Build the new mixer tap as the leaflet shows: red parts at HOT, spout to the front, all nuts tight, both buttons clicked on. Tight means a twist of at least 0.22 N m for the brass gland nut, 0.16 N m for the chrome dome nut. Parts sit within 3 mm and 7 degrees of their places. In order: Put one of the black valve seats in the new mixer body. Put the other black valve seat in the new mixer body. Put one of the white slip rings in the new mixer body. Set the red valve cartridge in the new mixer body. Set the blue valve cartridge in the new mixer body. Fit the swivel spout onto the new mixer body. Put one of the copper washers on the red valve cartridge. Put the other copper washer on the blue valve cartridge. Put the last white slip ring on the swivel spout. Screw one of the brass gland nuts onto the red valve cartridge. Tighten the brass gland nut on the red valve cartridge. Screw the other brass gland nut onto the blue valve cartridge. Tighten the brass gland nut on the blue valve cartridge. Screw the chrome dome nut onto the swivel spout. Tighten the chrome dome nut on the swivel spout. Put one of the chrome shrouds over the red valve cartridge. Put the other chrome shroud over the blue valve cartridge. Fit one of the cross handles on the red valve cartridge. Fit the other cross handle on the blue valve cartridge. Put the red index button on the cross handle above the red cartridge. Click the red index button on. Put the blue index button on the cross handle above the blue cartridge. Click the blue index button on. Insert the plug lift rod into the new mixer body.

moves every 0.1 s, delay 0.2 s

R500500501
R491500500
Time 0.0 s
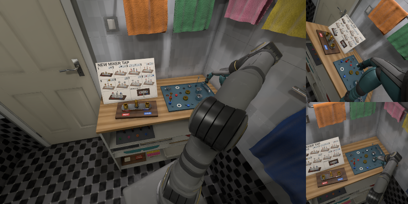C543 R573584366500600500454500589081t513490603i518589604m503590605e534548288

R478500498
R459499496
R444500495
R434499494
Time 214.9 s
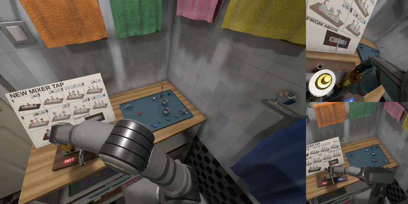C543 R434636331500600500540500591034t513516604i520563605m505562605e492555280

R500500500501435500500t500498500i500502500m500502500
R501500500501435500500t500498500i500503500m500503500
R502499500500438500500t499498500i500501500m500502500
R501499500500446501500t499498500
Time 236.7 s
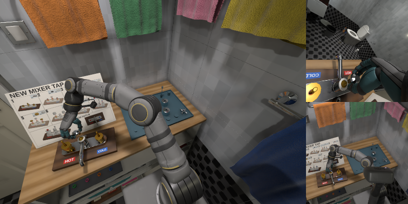C543 R416617324500600500454500411025t513519604i520557605m505557605e497569317

R502519501
R502517501
R501512501
R501507501
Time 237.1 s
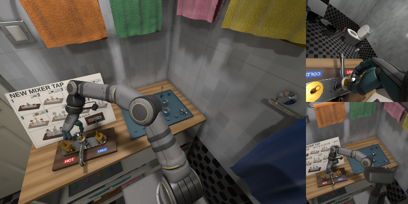C543 R417622324500600500454500411025t513519604i520557605m505557605e497570317

R501504500
R501502500
R501502500t499513497
R501502501
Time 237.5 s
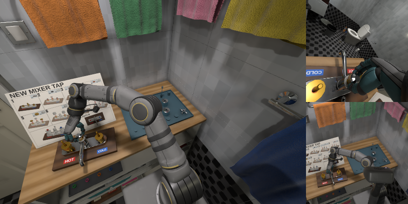C543 R417625324500600500454500411025t513519604i520557605m505557605e497570318

hold
R501502500
hold
R500501500
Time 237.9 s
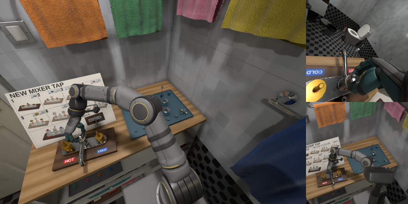C543 R417626325500600500454500411025t512519604i520556605m505557605e497570318

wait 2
R500500500500514500500t501516496i499494499m500491497
R500500500500529500500t502523493i499490497m500488495
R500500500500548500500t502524492
R500501500500560500500t502525492i499490497m500487495
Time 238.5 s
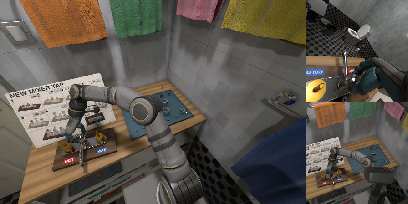C543 R417626324500600500449500414025t512519604i520556605m505557605e500568317

R500501500500568500500
R500501500500570500500
R501501501500567500500
R501501501500562500500
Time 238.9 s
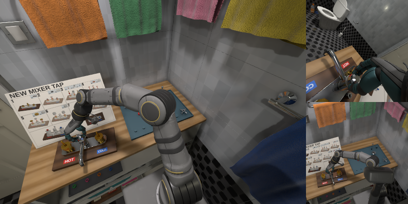C543 R416626324501600500408501462024t510519604i521554605m506557605e508555304

R501501501500557500500t506525493m499486495
R501501500500554500500
R500501500500552500500
R500501500500555500500e483501474
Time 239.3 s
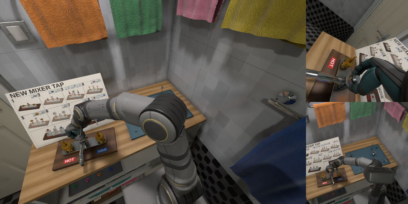C543 R416626325501600499405501530024t510521604i521555605m506558605e508549289

R500501500501561500500t506523492i498489497m499484494
R500501501502568499500
R500501501502571499500
R500501501502573499500
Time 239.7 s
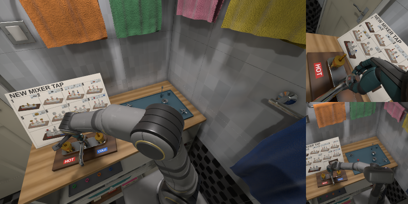C543 R416626324500600498433502574024t511521604i521556605m506559605e505549283

R500501501502572499500
R500501500501559499500
R500501499501537499500
R500501499
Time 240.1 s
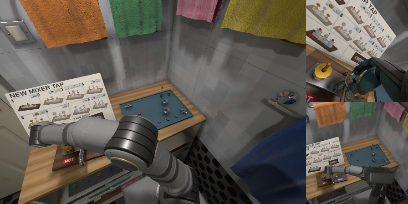C543 R416626325499600499515501599024t512520604i521556605m506558605e487558281

R500501499500505499500
hold
hold
R500499501500500500500
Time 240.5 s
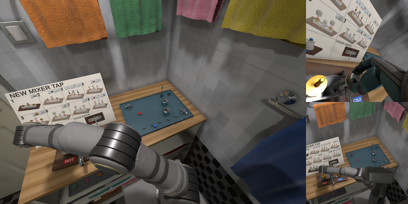C543 R416626325499600500537500593024t513520604i521556605m506558605e484561281

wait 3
R501499501500500500500
hold
Rt505524492
hold
R500500501t504522493i498490497m498487495
R500500500500498500500t501510498i499496499m499494498
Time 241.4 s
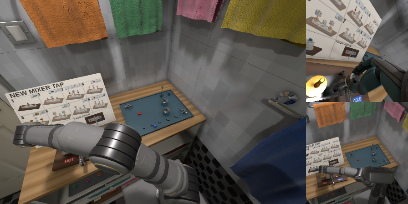C543 R416626325499600500537500593024t513520604i521556605m506557605e484560281

R499501499500493499500t499500500i500501500m501500500
R500501499500478499500t499499500m501501500
R500501500500460499500t499499500i500501500m501502500
R501501500500445500500t500498500i500501500m500502500
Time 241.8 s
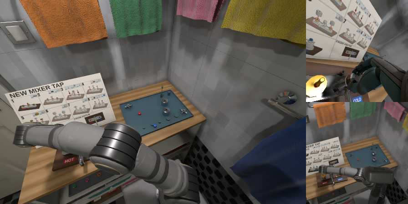C543 R416626325499600500533500594026t513519605i521557605m506558605e485560281

R502500500500437500500t500496500i500503500m500503500
R502499499500434500500t500496500i500504500m500503500
R502499500500434500500t500498500m500502500
R501499500500438501500
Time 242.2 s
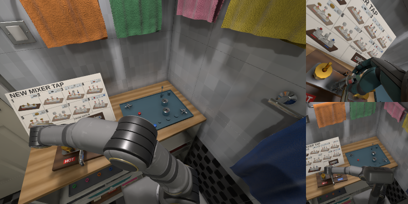C543 R416626325500600500485500599031t513517605i521559605m506561606e495553281

R501498501500443501500t500501500i499501500m499499500
R501498502500448501500
R500498503500449501500t500502500
R500498503500449501500
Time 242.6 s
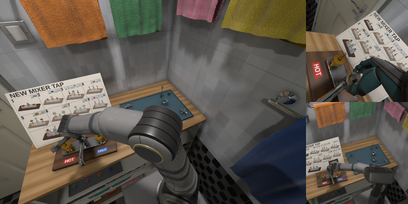C543 R417627324501600500420501560035t513515605i520562605m506563606e507549285

R500498502500447501500
R499498501500442501500
R499498501499437501500
R499498501499433501500
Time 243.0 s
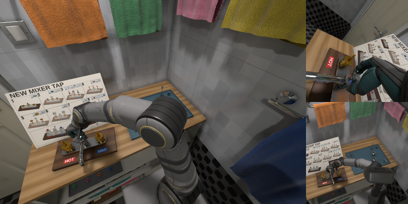C543 R417626325502600500401501516033t513516605i520562605m505562606e508550291

R500499501499432501500
R501499501499432501500
R501500501499440501500
R502501502500460500500
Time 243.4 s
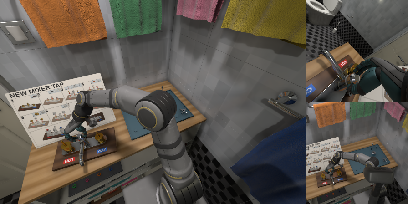C543 R416626325501600500420501440033t513517605i520562605m505562606e502561310

R502501501500479500500t499500500
hold
hold
hold
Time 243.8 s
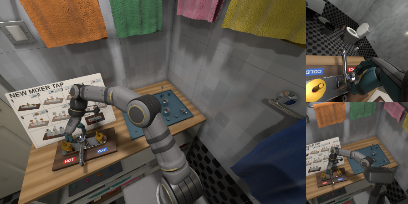C543 R417626325500600500454500411033t513517605i520562605m505562606e496569315

R500500500500502500500t500503500i500498500m500498500
R500499500500505500500t500506500i500495500m500494500
R500499500500516500500i500495500
R501499500500530500500t500501500i500494500m500494500
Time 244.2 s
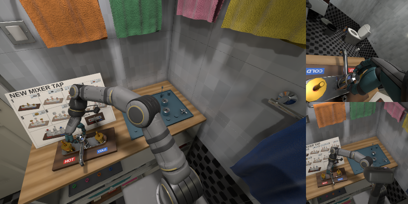C543 R417626325500600500454500411031t513518605i520561605m505561606e495569315

R501499500500547500500t501506499i500498500m500497499
R501500501500560500500t502516496i499494498m500494497
R502500501500568500500t504525492i498491497m500491496
R502500501500570500500t504527490i498489496m500489495
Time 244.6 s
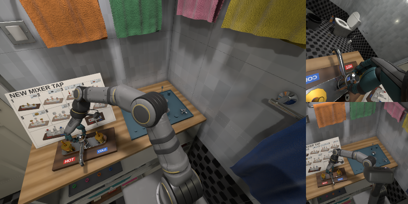C543 R416626325500600500421501439026t512519605i520558606m505557606e503560309

R502500501500566500500i498488497
R501500500500561501500t504525491m499488495
R501499500500557501500t504524492i498487496
R500499500500554501500i498486496
